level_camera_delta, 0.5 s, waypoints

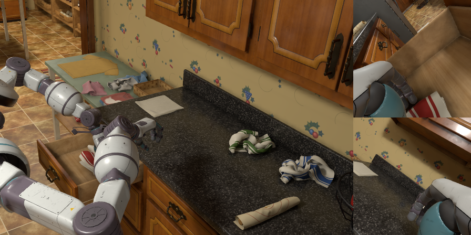R -53 894 1432, 26 90 34, 56 -43 71, 34, tips 21 30 153, 30 85 155, 6 85 155. L -276 1194 1672, 11 99 9, -62 0 79, 33, tips 21 -31 153, 30 -84 154, 6 -85 154. Base. Camera 1957, 3 47 88, 100 -6 0

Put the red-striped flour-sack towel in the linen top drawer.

R501500500500500500501t500500500i500500500m500500500 L514483482500500500499t500500500i500500500m500500500 B500500500
